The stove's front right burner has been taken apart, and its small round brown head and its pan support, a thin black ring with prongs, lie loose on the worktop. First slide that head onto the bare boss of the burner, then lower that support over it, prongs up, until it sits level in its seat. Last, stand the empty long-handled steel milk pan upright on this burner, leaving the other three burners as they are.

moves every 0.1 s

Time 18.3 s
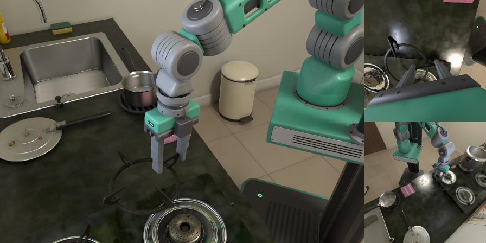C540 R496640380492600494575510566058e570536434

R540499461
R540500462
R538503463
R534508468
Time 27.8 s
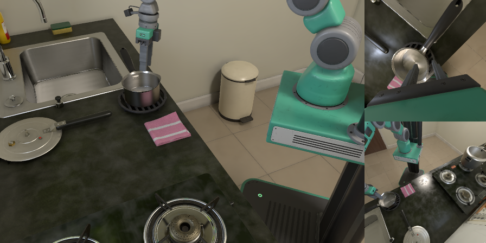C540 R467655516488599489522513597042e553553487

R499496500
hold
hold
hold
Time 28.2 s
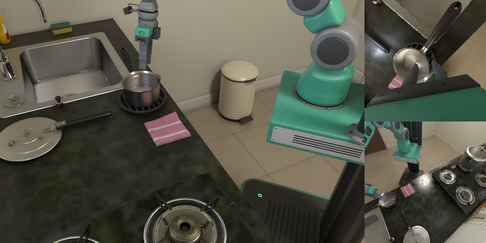C540 R467654516488599489522513597042e553553487

R500506500
R500514500499500500500
R500524500
R500528501
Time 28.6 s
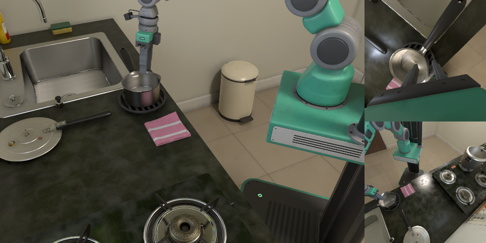C540 R467660516488599488522514596042e552555488

R501525500
R500519500
R500511500
R500506500
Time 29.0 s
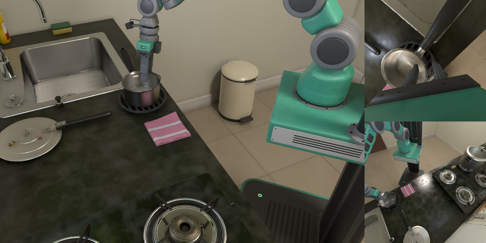C540 R467667516488599488522514596042e550558488

R500502500
hold
hold
hold
R500492500
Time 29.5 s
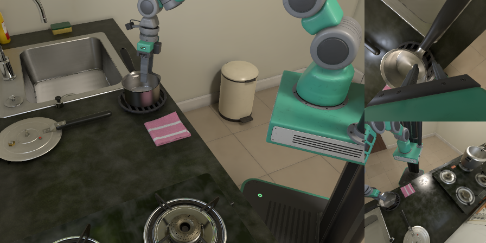C540 R467667516488599488522514596042e550558488

R500485500
R500475500500501500500
R500471500
R500473500
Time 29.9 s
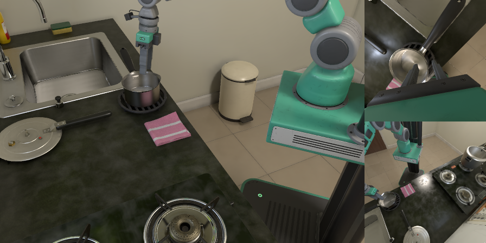C540 R467658516488599489523514596042e552555487

R500482499
R499490499500500499500
R499496500
hold
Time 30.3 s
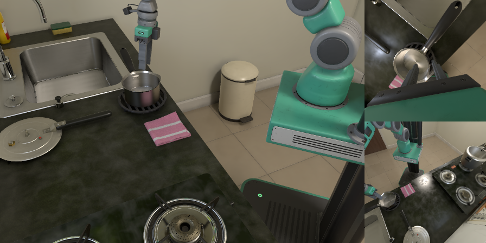C540 R467654515489599489523514596042e552553487

R500500500
hold
hold
R501506500
R502514501
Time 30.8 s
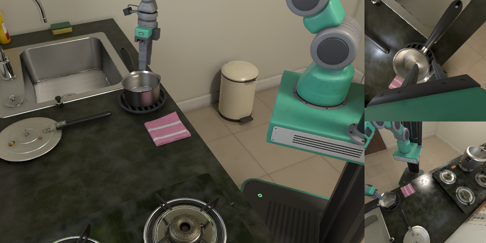C540 R467655515489599489523514596042e552554487

R502524501500500501500
R500528501
R500526500
R500519500
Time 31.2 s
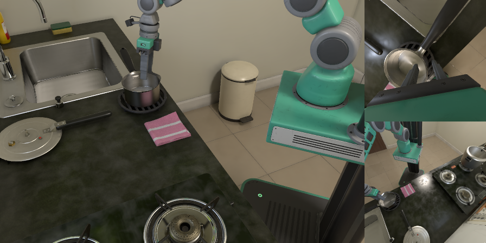C540 R467665516488599488523514596042e550557488

R500511500
R500505500
hold
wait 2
R500500500500500500460
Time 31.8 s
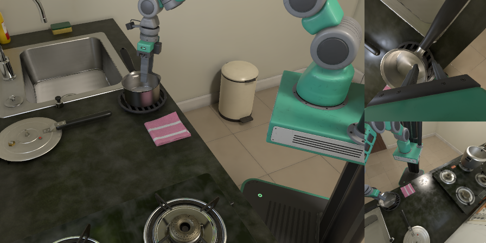C540 R467668516488599489523514596042e550558488

R500500500500500500460
R500500500500500500460
hold
hold
R500500500500500500465
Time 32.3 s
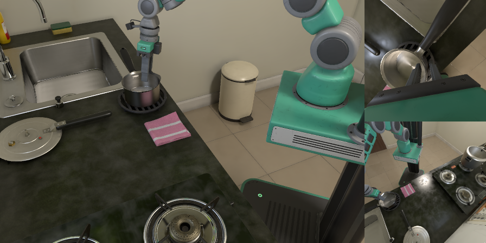C540 R467668516488599489523514596022e550558488

hold
hold
hold
hold
R500495500
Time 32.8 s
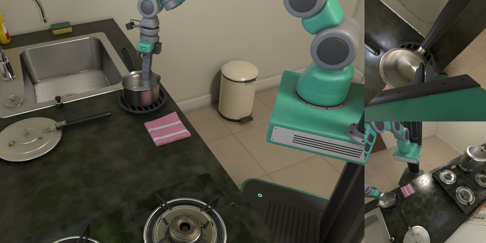C540 R467668516488599489523514596007e550558488

R500486500
R501471496
R503458489
R506457476
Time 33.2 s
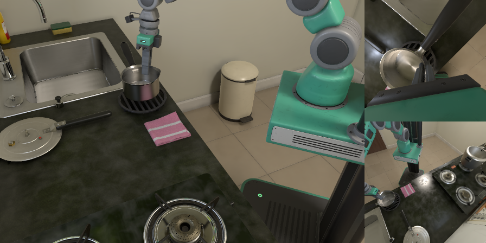C540 R468658514488599489523514596007e553553486

R510467461
R513479449
R514485444
R514487444
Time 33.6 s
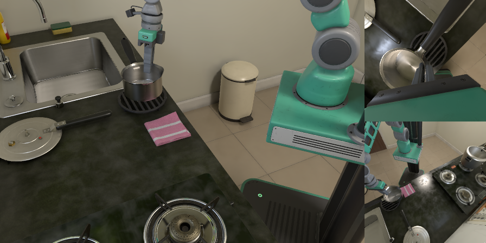C540 R472648496488599490523513596007e560542476

R514488445
R515488445
R514489445
R514489445
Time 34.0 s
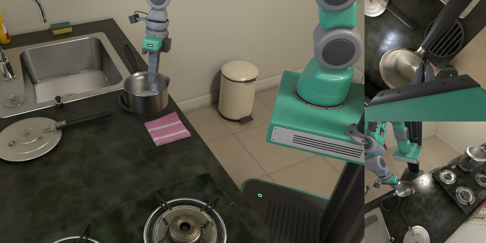C540 R478644474488599490524513596007e568535466

R514488445
R514488445
R514488445
R514488444
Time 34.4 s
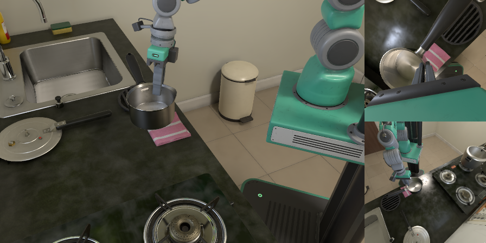C540 R483640451488599490524513596007e575532459

R514488444
R514488445
R514489446
R514490445
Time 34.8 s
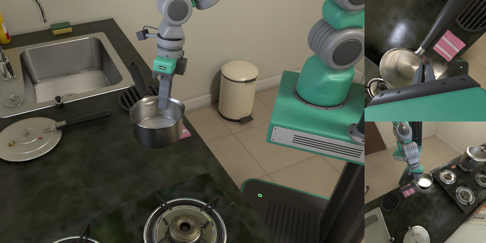C540 R489636429488599490523513596007e580530453

R514491445
R514492445
R514492444
R514493445
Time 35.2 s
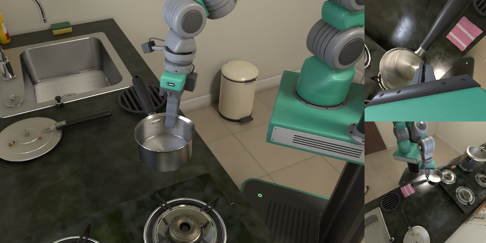C540 R495633406488599490524513596007e582529448

R514494445
R514494445
R514494445
R514495445
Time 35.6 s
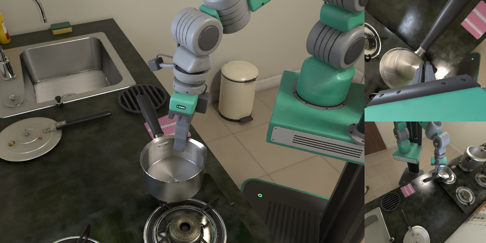C540 R500631384488599490524513596007e580531440

R514496446
R512500455
R508505467
R504507482
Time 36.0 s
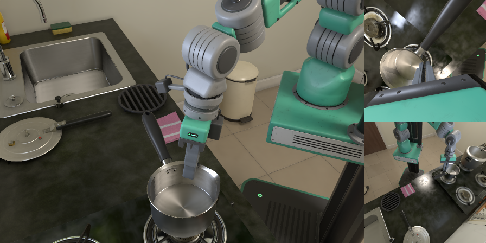C540 R505631365488599490523513596007e578534432

R502505493
R501502499
R500500501
hold
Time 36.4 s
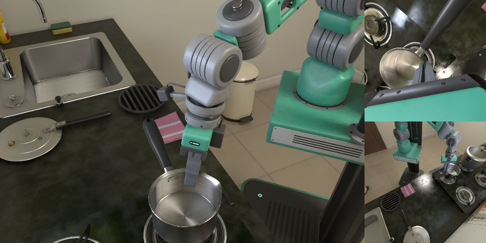C540 R506633363488599489523514596007e578535431

hold
hold
R501502500
R502506500501500500500
R502509501
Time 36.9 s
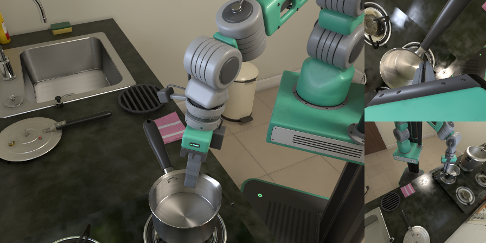C540 R506635363488599490523513596007e577535431

R500507500
R500504500
R500501500
hold
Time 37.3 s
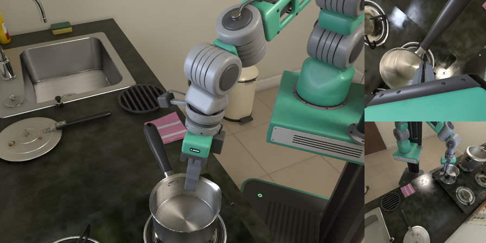C540 R506637363488599490523512596007e577536430

hold
R500502500500500500535
hold
hold
hold
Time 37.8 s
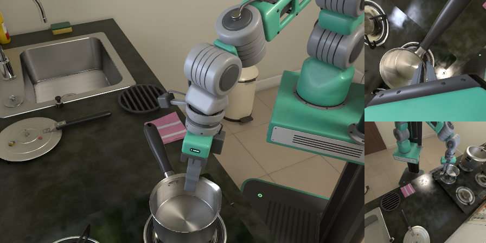C540 R506637363488599490523512596016e577536430

hold
hold
hold
hold
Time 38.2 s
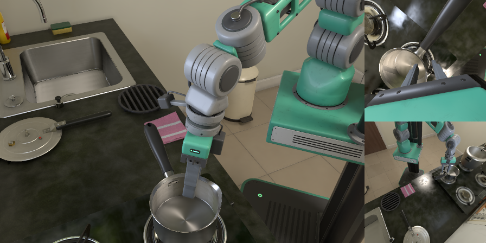C540 R506638363488599490523512596042e577536430

R500498500
R501490501
R503479503
R508466508
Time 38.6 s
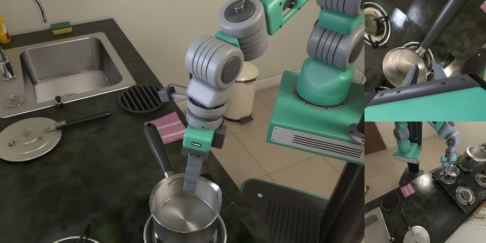C540 R507632364488599490523513596042e578535431

R515459514
R525462523
R533471531
R538477536
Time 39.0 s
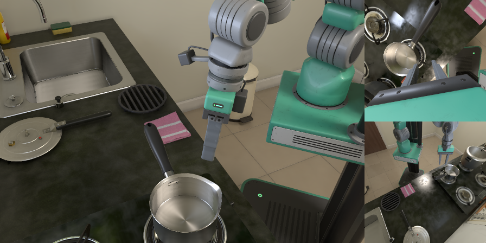C540 R517618374488599490523513596042e589528441

R539479537
R534482532
R527486526
R517492516
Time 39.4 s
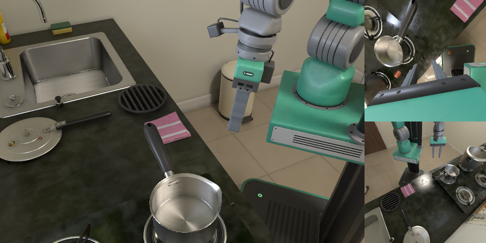C540 R530611386487599489523513596042e603524455

R509496508
hold
hold
hold
hold
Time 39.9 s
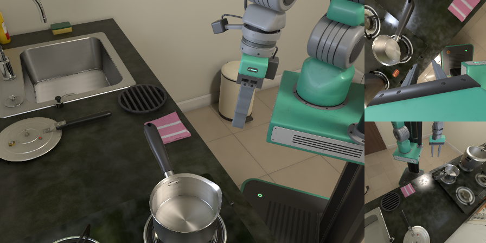C540 R531611387488599490523513596042e605524457

hold
hold
hold
hold
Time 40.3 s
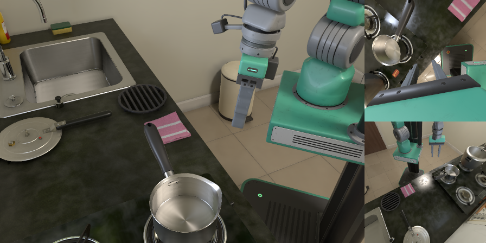C540 R531611387488599490523512596042e605524457

hold
hold
hold
hold
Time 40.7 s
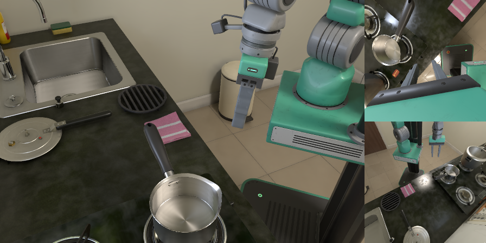C540 R531611387488599490523512596042e605524457

done
